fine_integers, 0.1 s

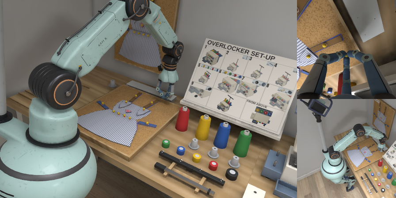R 542 -122 43, 0 0 -100, 46 -89 0, 5, tips 0 -10 146, 9 5 146, -10 6 146. Base. Camera -525 -574 668, 78 40 -49, 50 -86 9
54235,-12181,4330,-30537,-7355,64,506,0,-1034,14580,872,483,14624,-981,559,14600,0,0,0

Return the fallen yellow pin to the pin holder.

54446,-12043,4601,-30334,-9100,-262,0,0,-399,14249,-105,-36,14088,-63,98,14054,9,-2,0
